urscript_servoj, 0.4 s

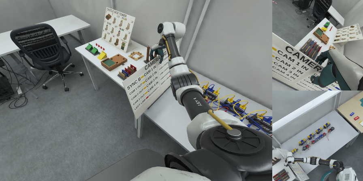R joints 52 33 61 38 -92 -32, 575 -478 1067, -14 -5 -99, 94 32 -14, 42, tips 15 19 125, 24 75 125, 6 75 125, -10 40 66, -21 39 60. Torso joints 443. Base. Head -29 50. Camera 61 -42 1542, 57 -31 -77, -48 -88 0
servoj([0.9022, 0.5714, 1.0698, 0.6630, -1.5993, -0.5558])
rq_move(144)
set_thumb([0.015, 0.019, 0.125])
set_index([0.024, 0.075, 0.125])
set_middle([0.006, 0.075, 0.125])
set_ring([-0.010, 0.040, 0.066])
set_little([-0.021, 0.039, 0.060])
set_torso([0.443])
set_base([0.000, 0.000, 0.0000])
set_head([-0.4993, 0.8669])

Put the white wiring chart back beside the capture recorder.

servoj([0.9033, 0.5641, 1.0715, 0.6566, -1.5996, -0.5520])
rq_move(186)
set_thumb([0.015, 0.027, 0.125])
set_index([0.024, 0.066, 0.125])
set_middle([0.006, 0.067, 0.125])
set_ring([-0.010, 0.040, 0.067])
set_base([0.000, 0.000, 0.0001])
